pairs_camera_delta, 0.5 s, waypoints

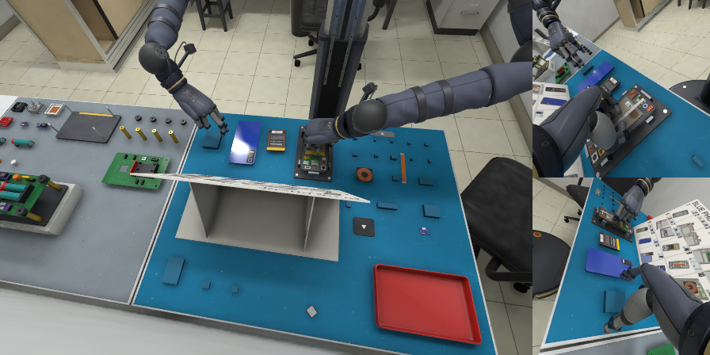R -172 -165 779, 6 49 87, 84 45 -31, 94, tips 15 -8 124, 24 101 126, 6 102 125, -10 40 66, -21 39 60. L 156 -103 763, 11 39 91, 91 33 -24, 5, tips 18 -32 107, 18 -61 108, 6 -43 75, -10 -40 66, -21 -39 60. Base. Camera 649, -5 -49 -87

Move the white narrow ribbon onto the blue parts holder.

R: position x=+0 y=+0 z=+0 grip=+1 thumb thumb_x=+0 thumb_y=-1 thumb_z=+0 index index_x=+0 index_y=+0 index_z=+0 ring ring_x=+0 ring_y=+0 ring_z=+0 little little_x=+0 little_y=+0 little_z=+0 | L: position x=+0 y=+2 z=+9 rotation rx=-0.1 ry=+0.0 rz=+0.0 grip=-5 thumb thumb_x=-1 thumb_y=-5 thumb_z=+0 index index_x=+0 index_y=+4 index_z=+0 middle middle_x=-1 middle_y=+0 middle_z=+0 ring ring_x=+0 ring_y=+0 ring_z=+0 little little_x=+1 little_y=+0 little_z=+0 | base forward=+0 left=+0 turn_left=+0.0
